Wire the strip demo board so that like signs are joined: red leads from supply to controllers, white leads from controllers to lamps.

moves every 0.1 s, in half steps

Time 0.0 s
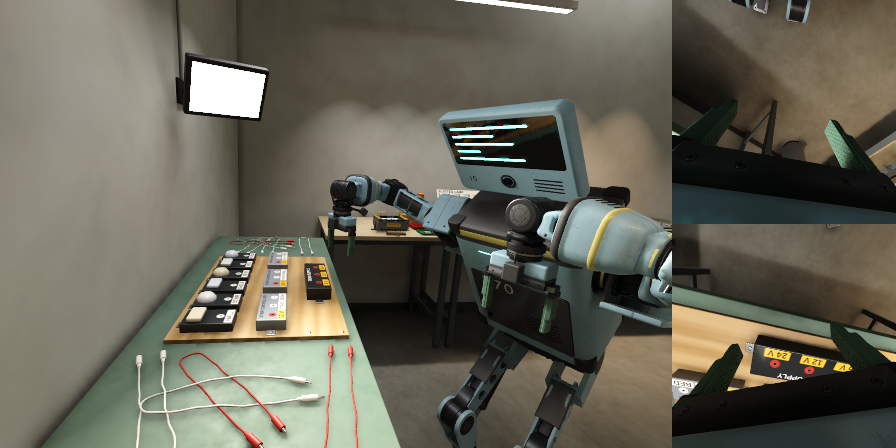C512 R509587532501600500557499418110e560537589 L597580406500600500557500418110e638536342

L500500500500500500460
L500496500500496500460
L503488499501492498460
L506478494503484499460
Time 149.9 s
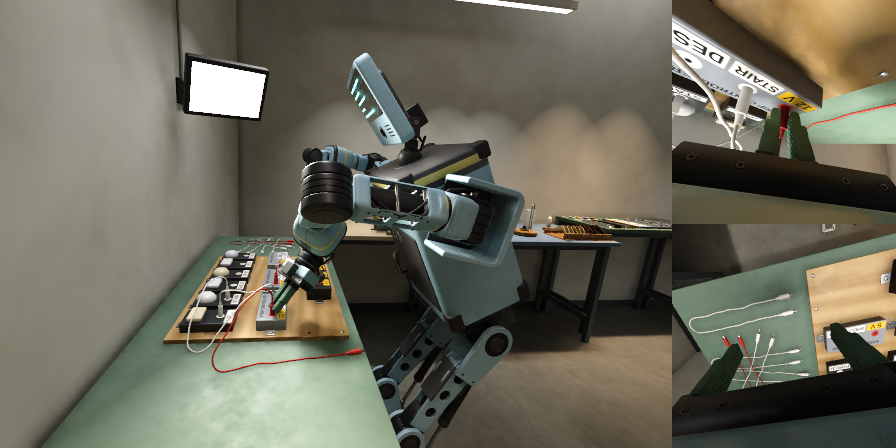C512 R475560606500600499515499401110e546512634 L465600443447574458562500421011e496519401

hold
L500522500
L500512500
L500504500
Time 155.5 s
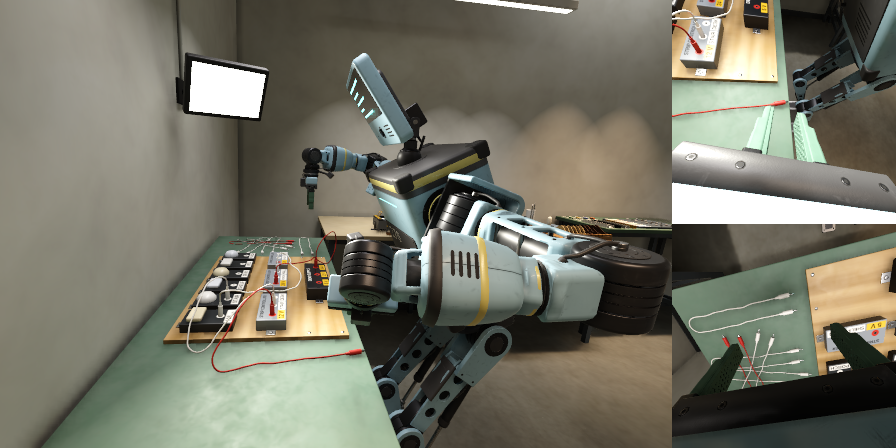C512 R475560606500600499515499401110e546512634 L516574397508565576599501489027e589536347

L487460521501546498500
L478468529500556500500
L472478535500560500500
L471488537500560500500
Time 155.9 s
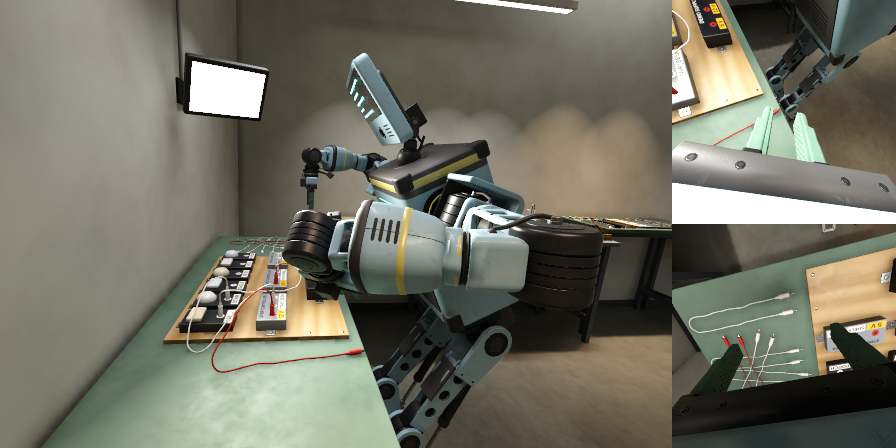C512 R474560606501600500515499401110e546512634 L511567403538564567587500451027e568529346

L471500537501562498500e373466522
L469512536501562498500e376470534
L472532535500560500500
L479556533500558500500
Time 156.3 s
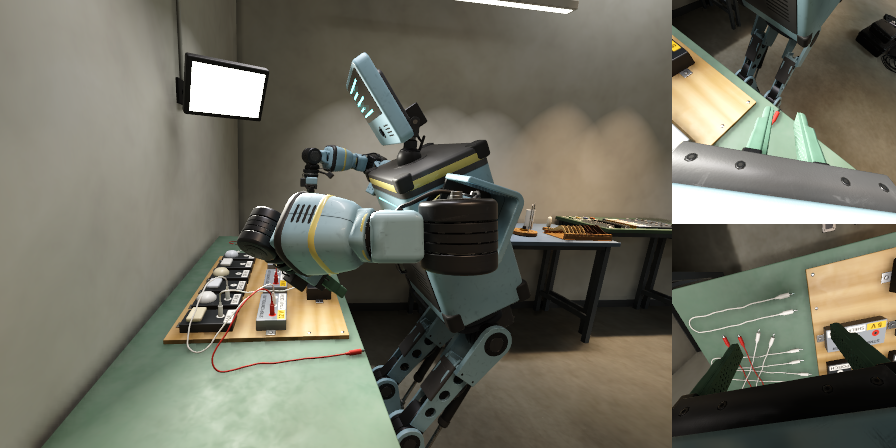C512 R474560606501600500515499401110e546512634 L505572410564564543556500417027e541524353

L491582527500548500500
L500600519500538500500e439530533
L507596511499522502500e459530525
L508578507499510502500
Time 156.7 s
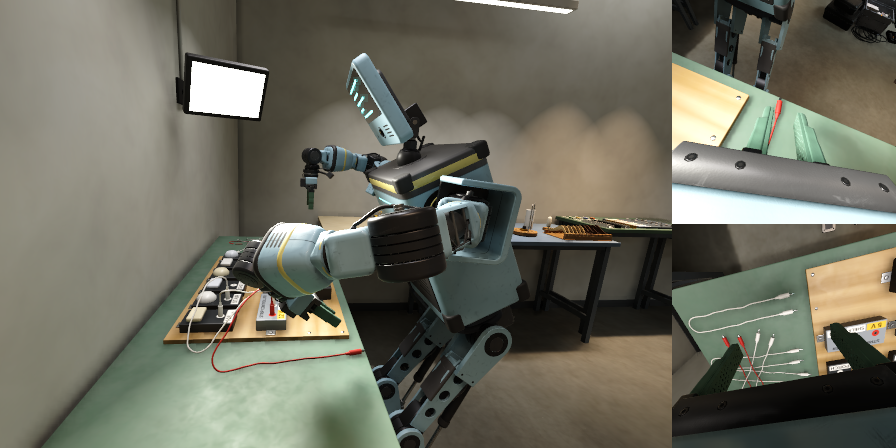C512 R474560606501600499515499401110e546512634 L505591414572564526534500406027e527529360

L508552502
L506530502
L502514501
hold
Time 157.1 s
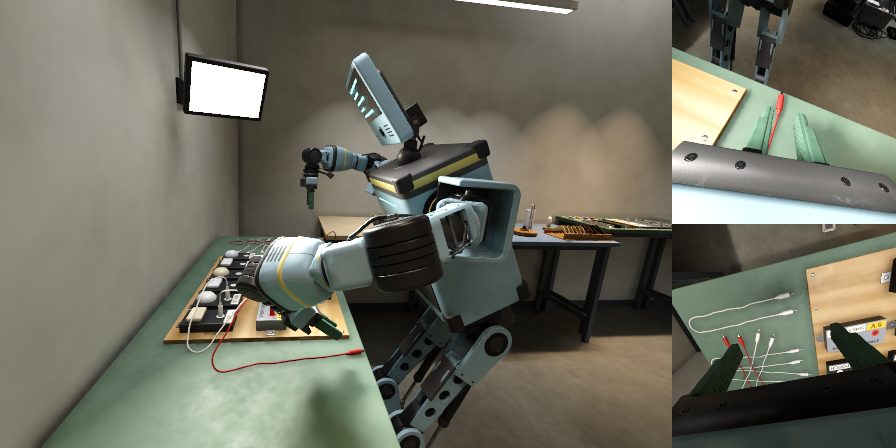C512 R475560606501600499515499401110e546512634 L506597414572564526534500406027e526533361

hold
hold
L509504505
L520510509
L536522513500498500500
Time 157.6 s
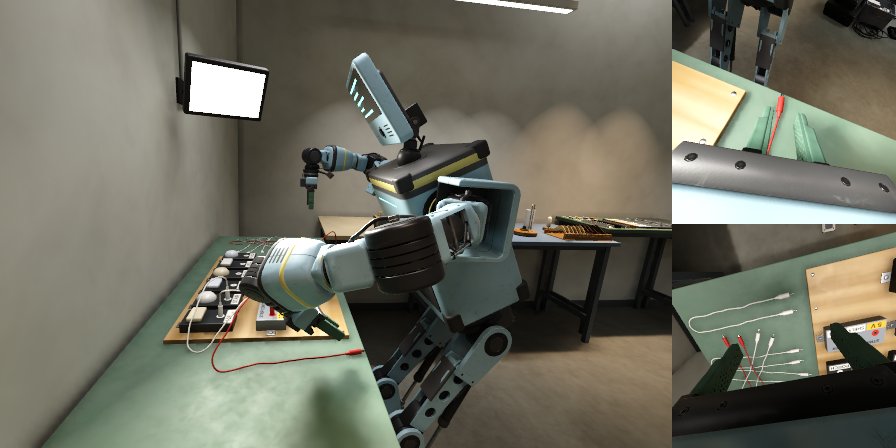C512 R475560606501600499515499401110e546512634 L507598415572564526534500406027e526533360

L543534518499496502500
L541542517e511512493
L533546515500498500500
L520542511
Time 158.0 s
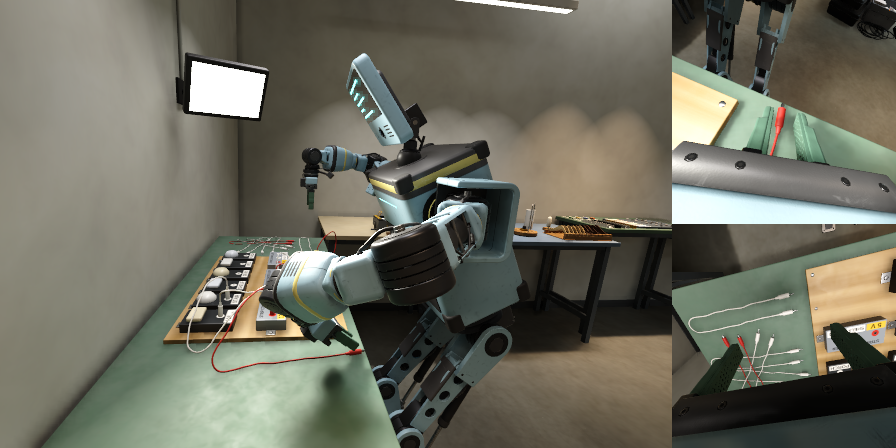C512 R475560606501600499515499401110e546512634 L517607419571564527536500407027e529537359

L511534506
L506524502
L502516501
hold
